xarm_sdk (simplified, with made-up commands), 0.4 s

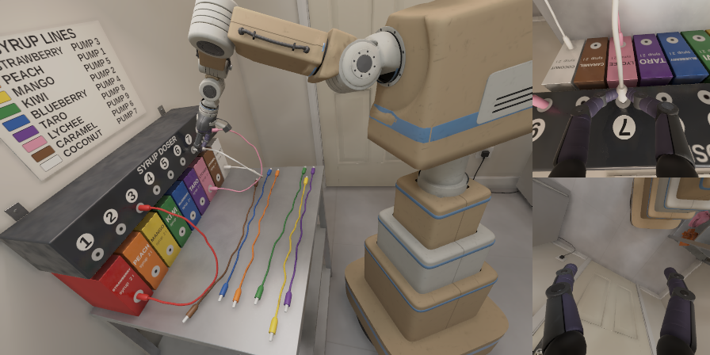R 272 -345 285, 0 0 -100, 0 100 0, 126, tips 0 -74 146, 0 74 147. L 362 682 241, 27 45 -85, -85 52 1, 9, tips 0 14 145, 0 -11 146. Base. Camera -477 569 609, 82 -8 -57, -25 -94 -22
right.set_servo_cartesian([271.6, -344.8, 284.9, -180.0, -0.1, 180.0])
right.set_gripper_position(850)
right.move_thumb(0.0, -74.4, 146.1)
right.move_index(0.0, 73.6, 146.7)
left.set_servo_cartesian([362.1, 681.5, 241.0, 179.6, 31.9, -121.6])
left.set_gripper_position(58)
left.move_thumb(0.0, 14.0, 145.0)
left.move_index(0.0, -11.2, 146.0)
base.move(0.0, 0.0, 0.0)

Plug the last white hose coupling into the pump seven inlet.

right.set_servo_cartesian([271.1, -345.7, 284.8, -180.0, 0.0, 179.9])
left.set_servo_cartesian([369.0, 693.3, 241.6, 179.7, 31.9, -121.6])
left.set_gripper_position(0)
left.move_thumb(0.0, -3.0, 137.0)
left.move_index(0.0, 12.7, 132.9)
